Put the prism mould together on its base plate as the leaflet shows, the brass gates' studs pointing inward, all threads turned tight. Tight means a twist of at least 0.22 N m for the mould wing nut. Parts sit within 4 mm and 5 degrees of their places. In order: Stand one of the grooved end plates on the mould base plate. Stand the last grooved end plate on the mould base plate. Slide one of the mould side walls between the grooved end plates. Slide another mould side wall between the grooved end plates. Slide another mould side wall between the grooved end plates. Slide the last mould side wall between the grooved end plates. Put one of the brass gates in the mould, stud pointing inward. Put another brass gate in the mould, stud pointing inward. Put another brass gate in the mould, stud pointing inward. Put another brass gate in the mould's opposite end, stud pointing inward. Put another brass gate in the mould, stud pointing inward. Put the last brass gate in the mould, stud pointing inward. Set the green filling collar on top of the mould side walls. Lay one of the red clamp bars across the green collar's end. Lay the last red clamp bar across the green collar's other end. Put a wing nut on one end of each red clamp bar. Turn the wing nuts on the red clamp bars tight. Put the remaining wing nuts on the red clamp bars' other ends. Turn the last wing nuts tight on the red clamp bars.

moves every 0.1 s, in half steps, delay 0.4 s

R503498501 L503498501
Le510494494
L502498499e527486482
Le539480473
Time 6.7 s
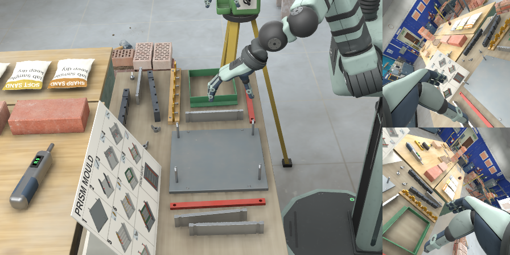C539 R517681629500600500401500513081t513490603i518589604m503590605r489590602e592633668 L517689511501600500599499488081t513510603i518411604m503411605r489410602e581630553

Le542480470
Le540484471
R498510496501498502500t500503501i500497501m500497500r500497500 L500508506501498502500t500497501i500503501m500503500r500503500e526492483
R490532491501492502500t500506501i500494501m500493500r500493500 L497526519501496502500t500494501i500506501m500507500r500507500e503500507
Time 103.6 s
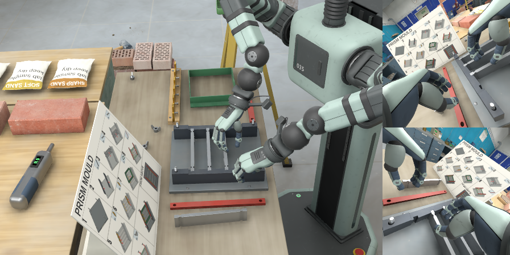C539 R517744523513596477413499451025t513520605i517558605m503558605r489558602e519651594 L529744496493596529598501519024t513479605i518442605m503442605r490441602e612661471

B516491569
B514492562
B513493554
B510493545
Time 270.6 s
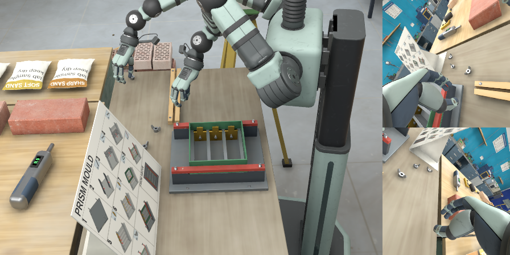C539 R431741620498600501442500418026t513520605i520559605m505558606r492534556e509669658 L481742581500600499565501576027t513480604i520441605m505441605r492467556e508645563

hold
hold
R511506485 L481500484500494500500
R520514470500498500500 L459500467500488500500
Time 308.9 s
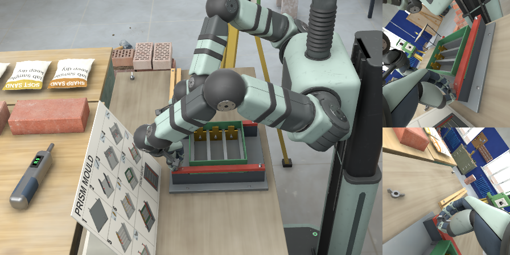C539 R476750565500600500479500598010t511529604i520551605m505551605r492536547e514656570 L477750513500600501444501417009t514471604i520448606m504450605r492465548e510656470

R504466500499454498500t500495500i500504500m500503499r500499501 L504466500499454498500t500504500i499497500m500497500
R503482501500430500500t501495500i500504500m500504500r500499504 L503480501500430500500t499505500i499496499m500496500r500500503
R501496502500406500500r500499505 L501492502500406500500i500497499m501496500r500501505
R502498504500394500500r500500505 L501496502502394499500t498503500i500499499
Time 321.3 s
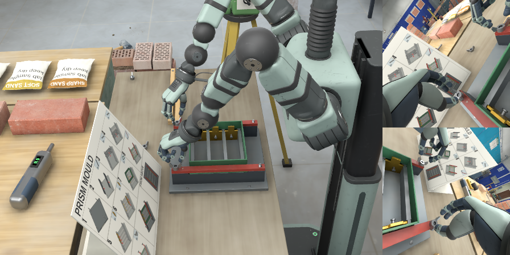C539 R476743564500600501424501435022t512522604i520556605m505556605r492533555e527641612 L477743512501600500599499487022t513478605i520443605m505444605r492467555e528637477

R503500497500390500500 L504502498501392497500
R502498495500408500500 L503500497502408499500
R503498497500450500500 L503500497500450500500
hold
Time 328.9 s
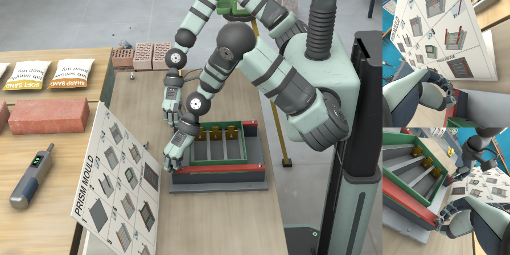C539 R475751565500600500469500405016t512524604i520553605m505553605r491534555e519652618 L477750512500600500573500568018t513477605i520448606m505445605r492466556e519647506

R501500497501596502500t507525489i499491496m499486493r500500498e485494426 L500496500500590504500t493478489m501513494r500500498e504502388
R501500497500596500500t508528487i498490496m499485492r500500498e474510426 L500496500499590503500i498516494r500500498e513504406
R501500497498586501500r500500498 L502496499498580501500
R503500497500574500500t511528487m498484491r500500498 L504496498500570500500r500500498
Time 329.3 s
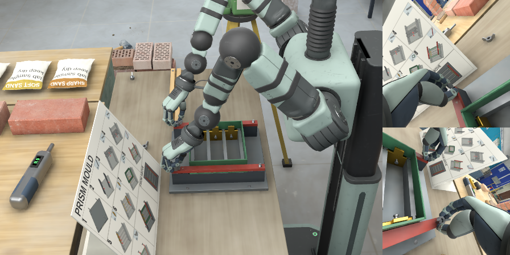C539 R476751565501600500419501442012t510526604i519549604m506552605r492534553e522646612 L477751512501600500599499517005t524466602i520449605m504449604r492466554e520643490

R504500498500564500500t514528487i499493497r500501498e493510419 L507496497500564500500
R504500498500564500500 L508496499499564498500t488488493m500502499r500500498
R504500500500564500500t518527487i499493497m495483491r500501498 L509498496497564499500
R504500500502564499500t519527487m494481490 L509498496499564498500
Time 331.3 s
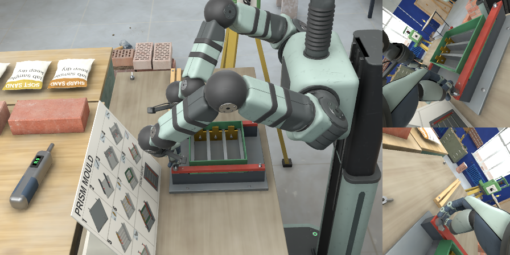C539 R476750567502600501489499599000t504544598i523545604m507546604r491536547e514659567 L476751515499600501471500404000t527448595i519451606m504467598r491464547e512656467

R499494487498468501500t507475507i499512501m499508501r500500505 L504490490498468496500t489531509i499494498m501476507r500500505
R501480487497468499500t509472506i499509500r500500503 L505476491501470497500t485536510i499495499m501474508r500500504
R502470484497468499500t513472505i500503500 L505464491501470497500t481538508i498499498m501473506
R499466492500470500500t514481502i500499500 L501466491499470498500t484523501i499501499m500496500
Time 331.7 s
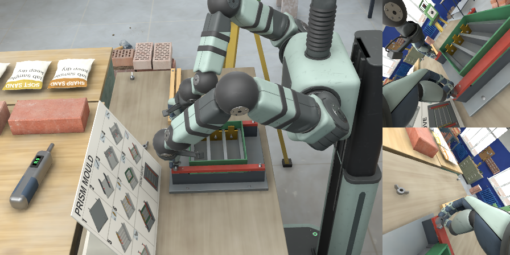C539 R476750566500600501455499589000t504542598i521549605m506551605r492534551e516653571 L476750513499600500506501400000t527451595i521447606m504462599r491466551e516653461

R496474495499478503500t508493500 L498476494499480498500t489505499i499498499m500502499
R499488498t499507500i500498500m501495498 Lt500483498i500502500m500508498r500500499e506500493
R503498501500498500500t495511500m500499499 Lt505478498m500506498r500500498
Rt495510500 Lt506497500i500499501m500502500r500501500
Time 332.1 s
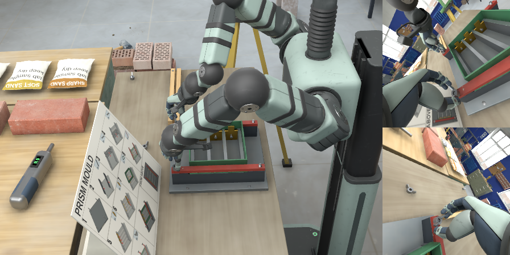C539 R476746565501600500437500578033t513515605i520559605m505560607r492534555e518649575 L477745512500600501527501404037t513487605i520440605m505435606r491466556e521649458

Lt503502501i500501501m500502501r500500501
R503498501 Lt502498500m500501500r500500501
Lt502482495i499508498m500507497r500499498
R501498502 L503498503t501500500i500501500m500501500r501500500
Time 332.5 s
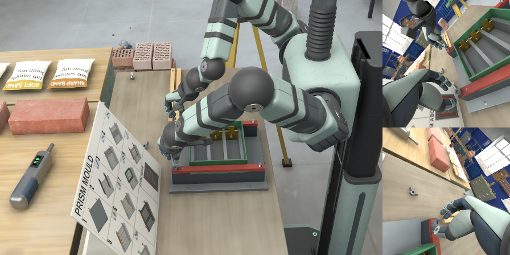C539 R476744565500600500432500573026t515518605i520557605m505556605r492533555e521646577 L477744512500600500533500406020t510475603i520442604m505442604r491466554e524647457

R502498506 L505496507t500505501i500500501
Li501498501r500500501
hold
hold
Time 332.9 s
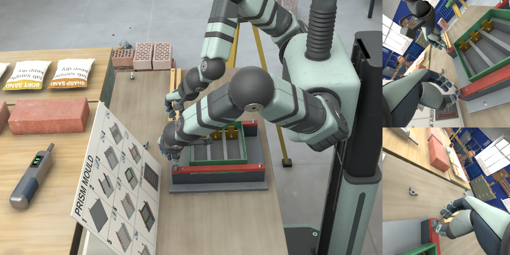C539 R476744565500600500432500573023t513521605i520557605m505557605r492533555e521646577 L477744512500600500533500405011t513469602i519445604m505446603r491466554e524647457

hold
R501498502500456500500 L503498501500456500500
R501498502500412500500 L502498504500412500500
R505496507498396501500 L505496507500396500500
R505498507498396501500 L506496509500396500500e504468568
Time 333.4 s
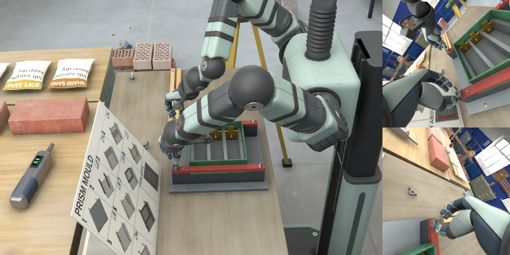C539 R476744565500600500432500573023t513521605i520557605m505557605r492533555e521645577 L477743513501600500533500405021t513477604i520443605m505444605r492466555e524647458

R502500506500398500500e511496612 L503498507502400499500e490482567
R499500503500404500500e521496589 L500500504502406499500e476500564
R497496499500402500500e519504583 L500508500502430499500e472512553
R501496497500398500500 L503518497501466502500e472516533
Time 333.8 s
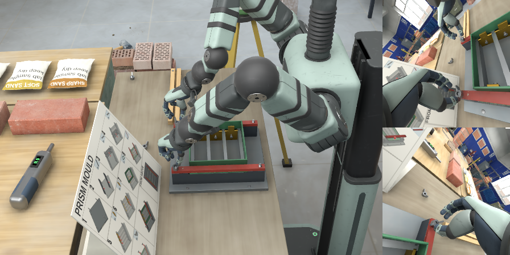C539 R476743565501600500405500531023t513521605i520557605m505557605r492533555e523641589 L477743512501600500574499433021t513477604i520443605m505444605r492466555e527642462

R502496499498394501500 L503528497t500499500i500501500
R501498502498392501500 L504532498t500492498i499504499m500503499r500500499
R501500502500390500500 L502526499500508500500t500497500i500503500m500502500r500501500
R502500499500388500500 L501512497500524500500t500497500i500504500m500504500
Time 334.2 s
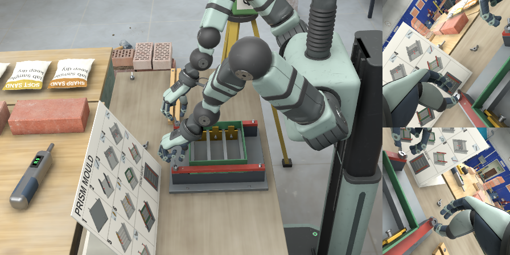C539 R476744565501600501408501461023t513521605i520557605m505557605r492533555e526641610 L477744513500600500600500491021t513477604i520443605m505444605r492466555e523641475

R503500497500390500500 L500502494500536500500t500504501i500503501m500503501r500500501
R503498497500392500500 L501500493500540500500i500504500m500504500
R503498497500390500500 L502500495500544500500i500505500m500505500
R504500498500392500500 L501498497498554501500i500501500m500505500
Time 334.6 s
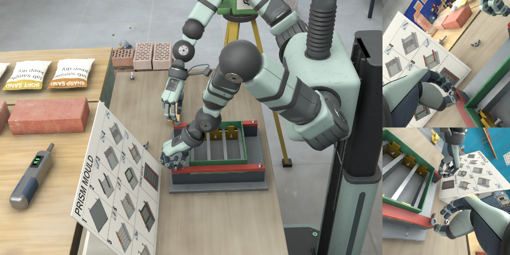C539 R476743565500600500453500412023t513521605i520557605m505557605r492533555e524648622 L477749513500600500600500495016t513474603i520446605m505445604r492466555e519644477

R504508500502416499500t500501500i500499500 L501500497498562501500t500495499i499503499m500502499
R506518500502458499500 L504500498500564500500t501482495i498509497m500506497r500500498e506536435
R506526498t500502499 L506500498500564500500t503472489i497515494m499510494
R503532501500500500500t500507498i500497499m500498500r500500499 L506500500498564501500t503471487i497518492m499512493r500500497
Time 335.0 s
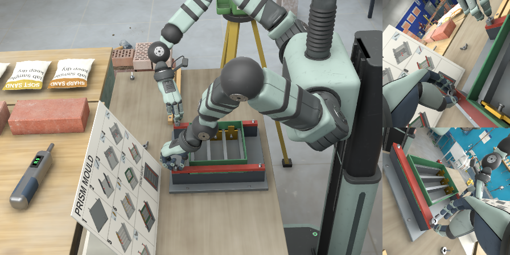C539 R476743565499600500541500409023t513521605i520557605m505557605r492533555e515654613 L477750513500600500594500465015t513477604i520449606m505449605r492466556e520647464

R500534504500510500500t501515496i499494498m500497501r500500498 L505502502498566501500t501473487i497522490m499510495
R499530507502528499500t502524491i498489496m500494501r500500497 L504502505499568498500t499475488i498525489m500505498r500500498
R497524510502540499500t503525488i498487496m499492500 L502502506499568498500t498478489i498523491m500502499r500500498
R505512507500542500500t502518491m499491497r500500498 L507502506497566499500t497476489i497524491m500502500r500500498
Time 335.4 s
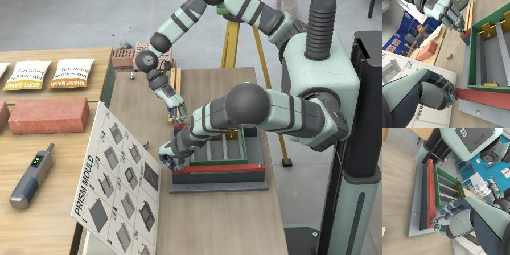C539 R476746565500600500572500431021t513522605i520556605m505555603r492533555e510657604 L477750512500600500572500431010t514473604i520448606m505453604r492466555e521654451

R502504504500544500500t501507497m500494498r500500498 L508502503496566502500t495475488i500527489r500500498
R502506504502542499500t501502500i499494498m500497499r500500498 L506504504498566501500t494477489i501525491r500500498
R502506504503540501500t500498502i500497500m500499500r500500498 L512504504497568497500t493475488m500502499r500500498
R500506504501538502500t500496502i499498500m500499500r500501499 L515504500497570497500
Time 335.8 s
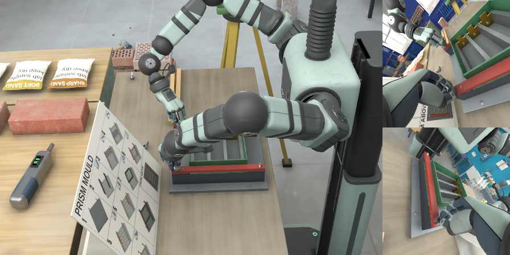C539 R476750565500600500562500422000t514543597i519550603m505548602r492534553e510659606 L477750512500600501528501404002t518469603i516446606m504464599r492466552e520657450

R499506503500538500500t501497502 L517506500497556497500t490474487i495524491r500499498
R499506503502540499500t501501501i499494499m500495499e509504527 L518506497498530496500t495470485i495524491m500501500
R498506501503540501500m500494498r500501500 L519506492498494496500
R496508502503540501500t502502500i498494498m500493498 L518506491498454496500e518502460
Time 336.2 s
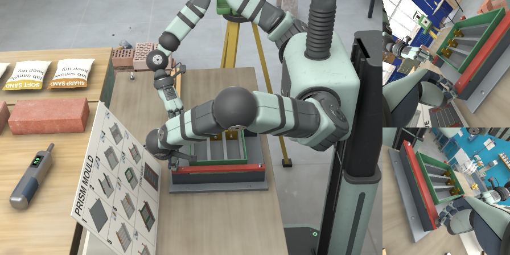C539 R476749565500600500541500409000t513543598i519549603m505548602r492534551e513656612 L475750513499600501488501401002t521470603i520446607m504465599r492466550e515658457

R496508502502540499500t502504498i498494497 L515504494500438496500t498484494i499513496
R494508500502540499500t502505498m500492497r500500499 L514504497500448496500t504501500i501501500
R492510501500540500500t503506497i498495498m500491497 L512506497498462496500t506502500m500500499
R493510503501540502500t504508496i498495498 L513506499498468496500i499500499m500500499
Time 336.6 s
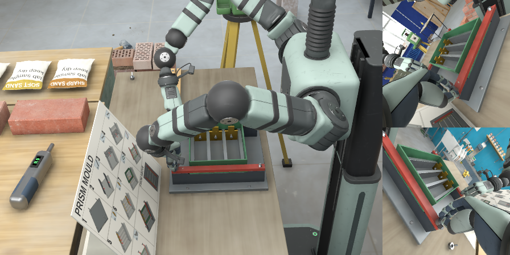C539 R477749565500600499517499401000t513543599i520548604m505550604r492534550e516655617 L475750514499600501462500408001t522471604i520448607m504467598r492465548e512658460

R491510504503542501500 L512498497500468496500t503500499i499500499m500500498
R488508503502542499500t505509495m500489495 L509484496500470496500t501501499i500499499m500501498
R489508505502534499500 L508472499499472498500t500505500i500495500m500498499r500500501
Rt505505499i499501501m500491497 L504464500499470498500t495507501i499494499m500490501r500501504
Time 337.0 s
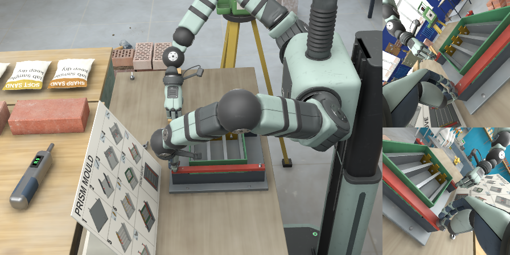C539 R477749565500600500492500400000t511542599i520545603m505550604r492535549e519653620 L476750513499600501499501400004t518472604i521447607m504465599r492465547e517658453

R485508506502492499500t505500501i499504502m500494499 L500472500499476498500t493505501i499496498m500484504r500501505
R485508506502456499500t505495503i500506503m500497500r500500501 L496488502t492501500i499500498m501487504r500501505
R485510506500440500500t502498501i500503501m500499500 Li500502499m501493502r500500504
R487510505499448498500t499501499i500498499m500500499r500500499 Lt497499500i500502500m501497501r500500503
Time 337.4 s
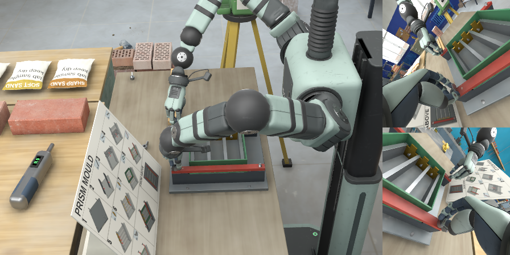C539 R478750564500600500465500406000t508541599i520541601m505550604r492535549e521652621 L478747512500600501523501403010t523474604i521444607m504460600r492465548e521656450

R491510504502462499500t498500499i500498499m500501500r500500499 Lt498500500m500498501
R493508503502470499500i499498498m500502500 Li500501501m500499501
R494502502502474499500t496499499
R495488504502474499500t496499500i499499499m500502500 Li500501500
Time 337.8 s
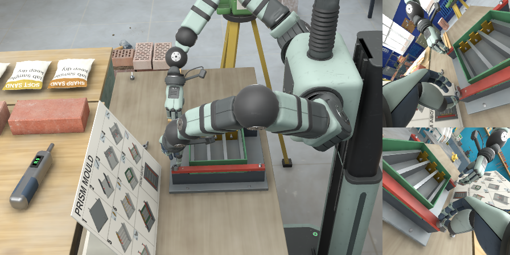C539 R477749565499600500491499400000t510540600i520543603m504550604r492535550e518654620 L478743512500600500533500406022t515478604i520441605m505445604r492466553e523653449

R494474502501474502500t495494500i500502499m500505500r500500501
R496464502501474502500t498487503i501508501m500506501r500499503
R504470500500480500500t502486504i500510502m501504501r500499505
R506484500500490500500t504489504i500508503
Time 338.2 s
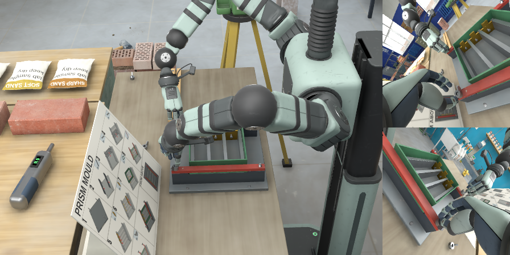C539 R477750565500600500517500401000t512540600i520545603m504551604r492535549e515655616 L477743512500600500533500405022t513478604i520443606m505444605r492466555e523653449

Ri499505502r500500503
Rt502497501r500500502
Rt501498500
Rt501499500r500500501
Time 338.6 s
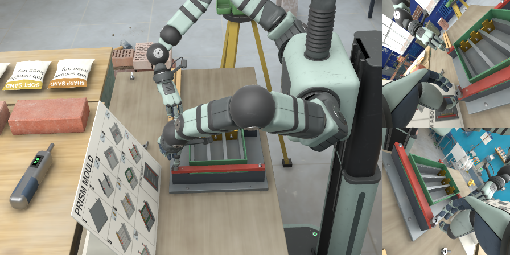C539 R476744565500600500535500406013t509529602i521551603m505557605r492534551e515654613 L477743512501600500533500405022t513478604i520444605m505444605r492466555e524653449

Rt501499500
hold
hold
R502500499500538500500 L502500499
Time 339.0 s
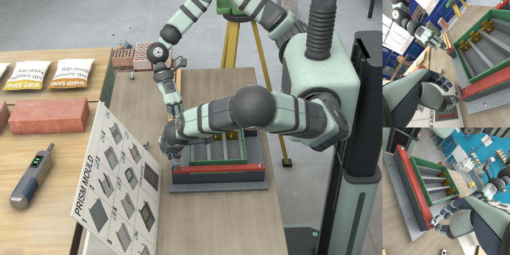C539 R476744565500600500536500407021t512523604i520556605m505557605r492534555e515653613 L477743512500600500533500405022t513478604i520444605m505444605r492466555e524653449

R502500499500574500500
R503498503500590500500e537484548
R503498503500592500500
R503498501499592503500
R502498499501592502500
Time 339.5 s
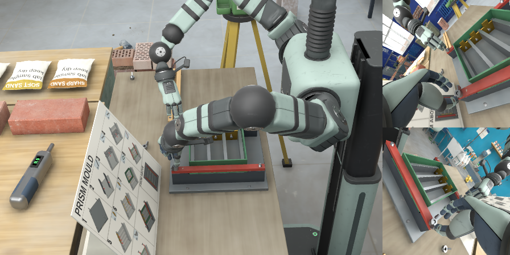C539 R476744565500600500518500402022t513522604i520556605m505557605r492534555e517653615 L477744512501600500533500405022t513478604i520444605m505444605r492466555e524653449

R501498497500592500500
R501500497500592500500
R502500499500592500500
R502502499501584502500m500499500
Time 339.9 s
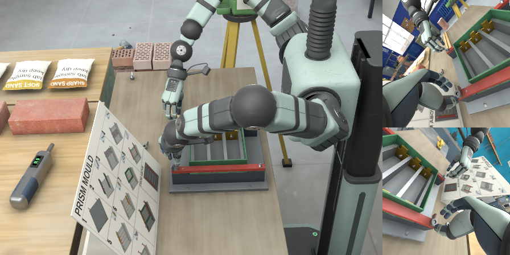C539 R476744565500600500453500412022t513522604i520556605m505557605r492534555e524648622 L477743512500600500533500405022t513478604i520444605m505444605r492466555e524653449

R501512497499554503500
R501524497t500501500i500499500
R503532501t500503500
R502530506500504500500t501510498i499495499m500496499r500500499
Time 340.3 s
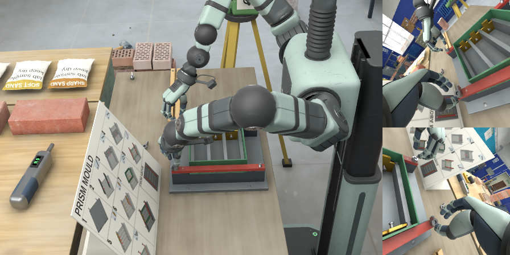C539 R476744565501600501409501460022t513522604i520556605m505557605r492534555e527641612 L477743512500600500533500405022t513478604i520444605m505444605r492466555e524653449

R503518503500518500500t500502500i500498500m500498500r500500501
R502506499500532500500t500498500i500496500m500496500
R501500497500538500500m500497501r500500501
R501500497500540500500i500496500m500496500
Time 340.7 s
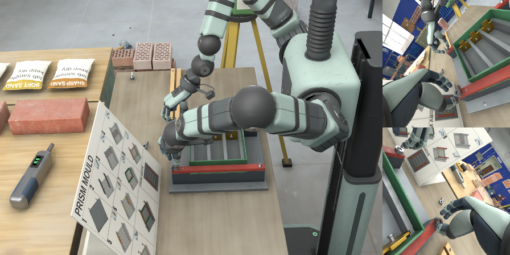C539 R476749565500600500403500475019t513524604i520555605m505556605r492534555e524641602 L477743512500600500533500405022t513478604i520444605m505444605r492466555e524653449

R502500499500548500500i500496500m500496500
R504502500500556500500i500496500m500501500
R505502502500560500500i500496500
R505502502500560500500
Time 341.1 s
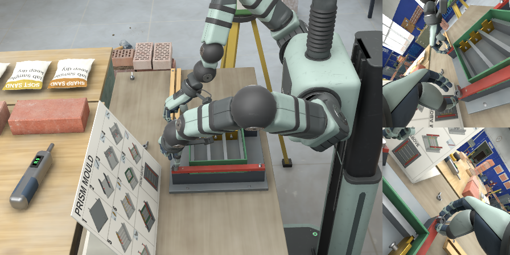C539 R476750565500600500400500498016t513524604i520551605m505552605r492534556e522642593 L477743512500600500533500405022t513478604i520444605m505444605r492466555e524653449

R505502502500560500500t501512497i499495498m499493498r500500498
R506504504499560498500t503523492i498490495m499486494e486524467
R506504504499560498500t506532486i497487493m498481491r500500497e471532486
R507504506499560498500t507530487i497489494e468536491
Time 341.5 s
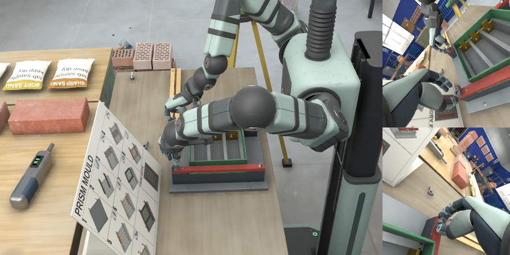C539 R476750565500600500407500537015t513523604i520548606m506553605r492534556e523643579 L477743512500600500533500405022t513478604i520444605m505444605r492466555e524653449

R507504508499562498500i498492496r500500498e465542495
R512504508501562497500i500497499m504481492r500500498e469542493
R515504509500564496500r500500498
R514504507498564496500t511527488m501480492r500500498
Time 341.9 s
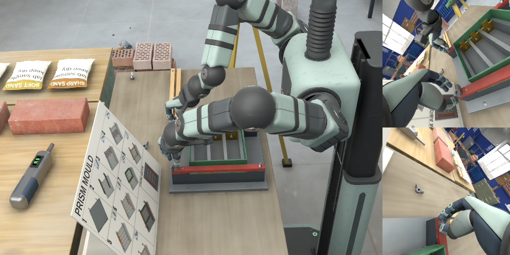C539 R475750564499600500431500573005t507529602i518539601m502554605r492534553e521647572 L477743512501600500533500406022t513478604i520444605m505444605r492466555e524653449

R509506505499562498500i499498500m496478491r500500498e487534473
R509506505498558496500t510526488m494476490r500500498 L501498502
R515508505498538496500
R517508504498510496500t517524490i500498500m496475489r500501498
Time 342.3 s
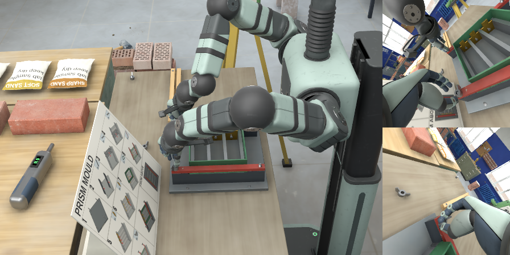C539 R475750564499600500469500595001t506531602i518534599m510554606r492534551e516654570 L477743512500600500533500405022t513478604i520444605m505444605r492466555e524653449

R513508505498470494500
R513508505498440494500t514518494m494478491e502478527
R513508505498440494500t505507499m499493498r500499501
R514508507498456494500t498501499i500501500m504500500
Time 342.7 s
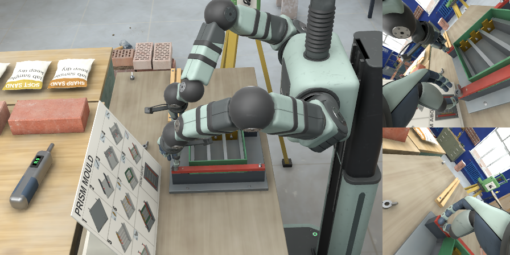C539 R474750564498600501500499600000t500533601i517532599m510555607r492534549e514659566 L477744512501600500533500405022t513478604i520444605m505444605r492466555e524653449

R514508507498466494500i500502500m505501500
R509506507498470496500t497502498i499501499m503502500
R509494507499472498500t499501499
R509480507499472498500t500499499i500501499m502504500
